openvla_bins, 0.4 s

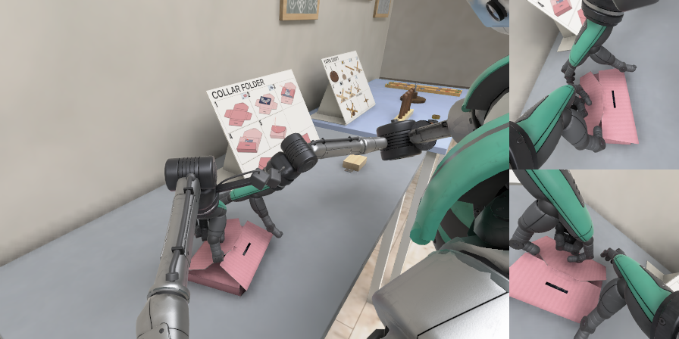R -27 137 697, -7 95 31, -93 -17 33, 96, tips 15 -37 107, 21 130 107, 4 131 108, -13 131 105, -30 124 85. L -66 163 611, 10 96 27, 7 27 -96, 29, tips 16 -16 107, 16 -77 108, 6 -43 74, -10 -40 66, -21 -39 59. Base. Camera 1289, 1 -89 -46

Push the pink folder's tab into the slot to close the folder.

128 135 132 123 121 130 254 128 130 130 128 126 130 128 127 130 128 126 130 129 126 131 128 128 128 128 128 128 79 128 128 128 127 128 129 128 128 128 128 128 128 128 128 128 128 128 128
